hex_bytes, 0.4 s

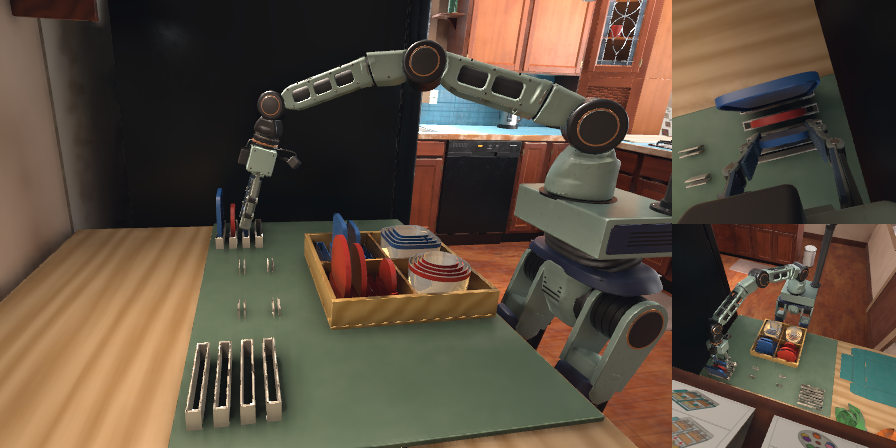R -213 340 1049, -26 97 -5, -19 0 98, 74. Base. Camera 408, 1 32 95, 100 -4 0

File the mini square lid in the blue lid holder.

88A7A74638037F87FE881800800800
